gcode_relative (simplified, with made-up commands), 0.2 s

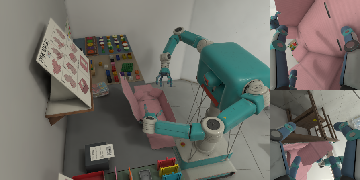R 349 -223 812, 22 74 -63, -23 67 71, 100, tips 0 -56 123, 56 0 123, 0 57 123, -57 0 123. L 547 98 843, -27 -77 -58, -33 64 -69, 126, tips 0 71 124, 73 0 123, 0 -73 123, -73 0 123. Base. Camera 809 864 1721, -16 -75 -64, -98 21 0

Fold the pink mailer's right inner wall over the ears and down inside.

T1 G91 G1 X0.6 Y0.4 Z-1.2 A0.0 B0.0 C0.0 S99.0
